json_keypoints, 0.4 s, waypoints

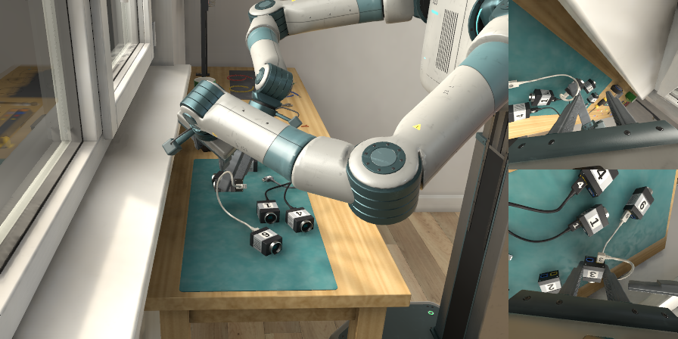R 591 48 57, 38 24 -89, 45 80 40, 44. L 631 80 150, -2 -74 -67, 74 -46 49, 62. Base. Camera 606 1150 611, -6 -91 -42, -100 5 3
{"right": {"points": [544.9, 20.1, 164.6, 576.2, 23.1, 44.5, 604.9, 73.9, 70.2]}, "left": {"points": [633.7, 168.9, 230.3, 661.2, 60.8, 169.9, 600.6, 98.9, 129.8]}, "base": [0.0, 0.0, 0.000]}

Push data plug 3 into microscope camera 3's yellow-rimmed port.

{"right": {"points": [540.4, 35.5, 146.0, 584.3, -2.5, 37.6, 598.1, 49.3, 38.3]}, "left": {"points": [658.1, 80.1, 239.4, 656.7, 2.1, 139.4, 644.3, 78.9, 113.4]}, "base": [0.1, 0.0, 0.000]}
